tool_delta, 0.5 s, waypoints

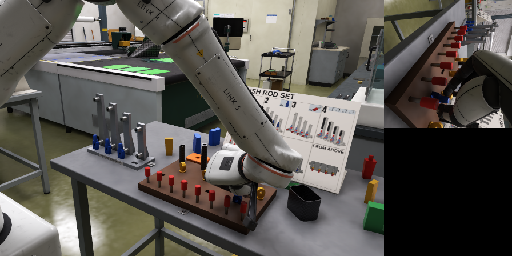R 133 420 697, 40 69 60, -83 0 55, 9, tips 22 44 177, 22 87 178, 9 62 105, -14 57 94, -30 55 85. Base. Camera 462, 1 33 94, 100 -2 0

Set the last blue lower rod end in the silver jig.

R500499500500500500491t500506499i501494499m500500500r500500499l500500500 B500500500
